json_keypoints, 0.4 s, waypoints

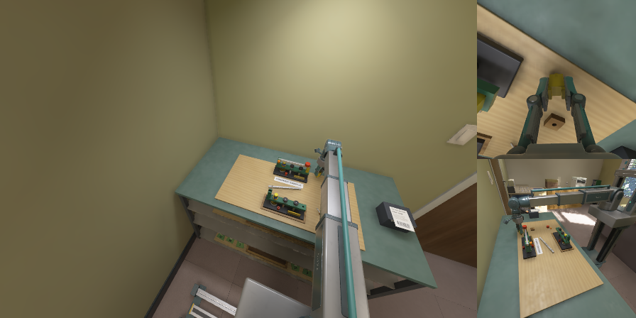R 883 -32 54, 1 0 -100, 57 -82 1, 21. Base. Camera 32 201 844, 68 27 -69, 37 -93 0
{"arm": {"points": [881.8, -31.9, 173.9, 870.7, -15.6, 53.8, 894.4, -49.3, 54.1]}, "base": [0.0, 0.0, 0.000]}

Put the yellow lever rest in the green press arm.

{"arm": {"points": [875.3, -29.1, 188.9, 870.3, -21.5, 68.9, 881.8, -37.8, 69.0]}, "base": [0.0, 0.2, 0.000]}
